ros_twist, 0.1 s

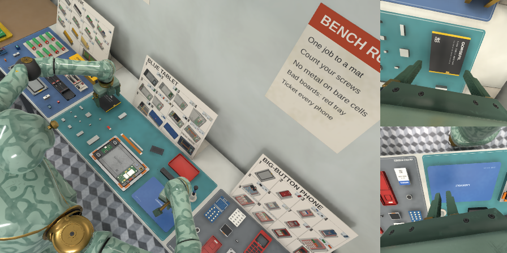R 404 -324 86, 0 0 -100, -16 99 0, 13. L 570 272 51, -1 0 -100, 100 -7 -1, 102. Base. Camera 57 -499 1282, 48 27 -84, 68 -72 15

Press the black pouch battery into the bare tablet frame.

right_twist: {linear: {x: 0.000, y: 0.000, z: 0.000}, angular: {x: 0.00, y: 0.00, z: 0.00}}
right_gripper: {position: 0.013}
left_twist: {linear: {x: 0.016, y: 0.063, z: -0.039}, angular: {x: 0.02, y: -0.01, z: 0.17}}
left_gripper: {position: 0.102}
cmd_vel: {linear: {x: 0.000, y: 0.000}, angular: {z: 0.00}}
